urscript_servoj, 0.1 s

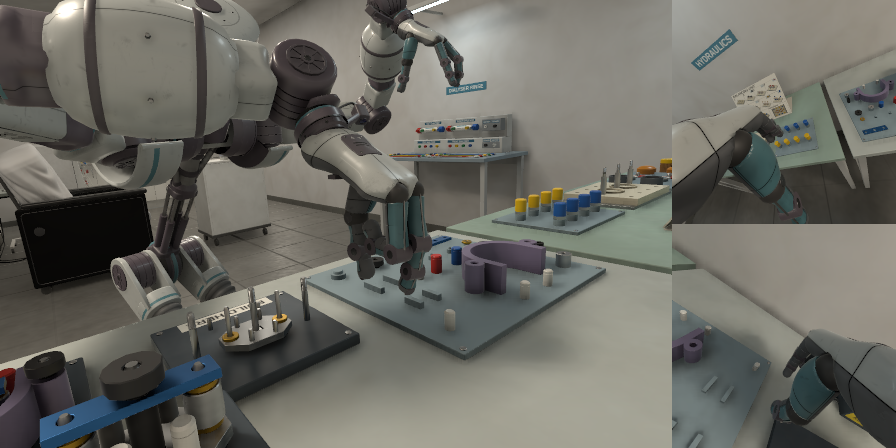R joints 143 60 -110 119 -121 76 -97, 736 -285 80, 1 -1 -100, 94 -34 2, 27, tips 21 26 153, 22 92 155, 9 54 93. L joints 123 78 -43 126 90 -102 44, 539 380 347, 0 0 -100, -100 0 0, 119, tips 22 14 152, 30 -130 154, 6 -130 154. Torso joints 334. Camera 941 -677 241, -55 80 -23, 83 55 -7
servoj([2.4972, 1.0533, -1.9145, 2.0760, -2.1096, 1.3305, -1.6907]) # right
rq_move(197) # right
set_thumb([0.021, 0.026, 0.153]) # right
set_index([0.022, 0.092, 0.155]) # right
set_middle([0.009, 0.054, 0.093]) # right
servoj([2.1431, 1.3699, -0.7544, 2.1913, 1.5642, -1.7779, 0.7676]) # left
rq_move(0) # left
set_thumb([0.022, 0.014, 0.152]) # left
set_index([0.030, -0.130, 0.154]) # left
set_middle([0.006, -0.130, 0.154]) # left
set_torso([0.334])

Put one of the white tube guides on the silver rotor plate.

servoj([2.4725, 1.0048, -1.9051, 2.0232, -2.1133, 1.3131, -1.6841]) # right
rq_move(224) # right
set_thumb([0.021, 0.035, 0.153]) # right
set_index([0.023, 0.081, 0.155]) # right
set_middle([0.009, 0.054, 0.092]) # right
servoj([2.1428, 1.3706, -0.7542, 2.1910, 1.5652, -1.7767, 0.7675]) # left
